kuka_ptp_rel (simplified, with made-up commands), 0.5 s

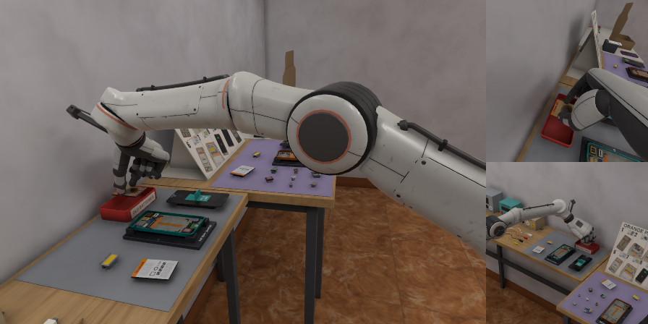R joints -10 57 40 -55 65 80, 953 53 70, 39 17 -91, 42 -91 1, 13, tips 22 44 177, 22 94 178, 9 64 88, -14 61 79, -31 60 72. Torso joints 357. Camera 199 419 409, 63 -69 -35, -75 -66 -5

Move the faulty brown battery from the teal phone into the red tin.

PTP_REL {A1 -0.28, A2 0.91, A3 -1.04, A4 -0.17, A5 0.34, A6 0.06}
GRIP(0.0)
SET_thumb({thumb_x 0.0, thumb_y 0.1, thumb_z -0.9})
